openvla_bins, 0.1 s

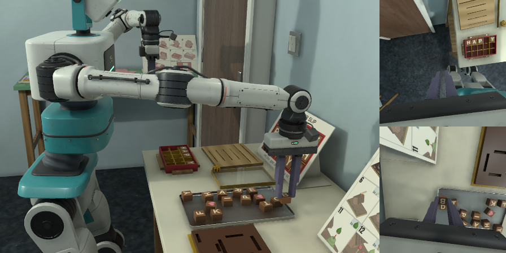R 257 176 1028, -1 94 33, -99 4 -16, 26. L -147 -151 1487, -1 94 33, 20 32 -92, 14. Base. Camera 562, 2 -95 -33

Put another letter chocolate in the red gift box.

118 123 139 128 139 131 47 128 128 128 128 128 128 27 128 128 128
